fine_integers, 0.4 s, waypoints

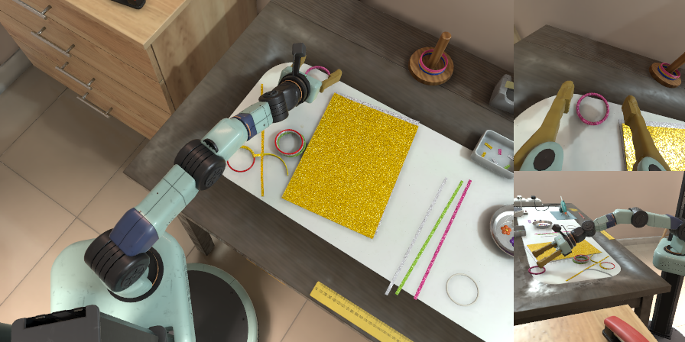R 454 -465 52, 65 -60 -47, -68 -73 0, 79. Camera -171 -233 954, 40 -4 -92, -18 -98 -3
45381,-46511,5212,22414,-8759,13481,7905

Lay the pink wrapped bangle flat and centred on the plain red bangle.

45934,-46814,1706,22357,-8799,13511,7905
